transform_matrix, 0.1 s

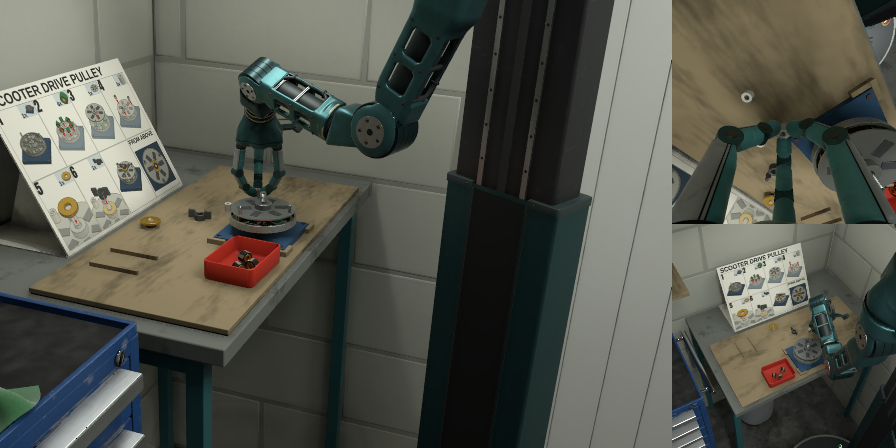R 115 -437 64, 0 -1 -100, 63 78 0, 8, tips 0 -13 152, 11 6 151, -10 6 151. Base. Camera 1057 730 594, -66 -66 -37, -72 69 6
matrix: -0.779 0.627 0.003 0.115 0.627 0.779 -0.006 -0.437 -0.006 -0.003 -1.000 0.064; gripper: 0.008; thumb: 0.000 -0.013 0.152; index: 0.011 0.006 0.151; middle: -0.010 0.006 0.151
base: 0.000 0.000 0.000

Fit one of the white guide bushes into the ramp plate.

matrix: -0.779 0.627 0.003 0.127 0.627 0.779 -0.001 -0.397 -0.003 0.001 -1.000 0.097; gripper: 0.000; thumb: 0.000 -0.004 0.148; index: 0.001 0.001 0.145; middle: -0.001 0.001 0.145
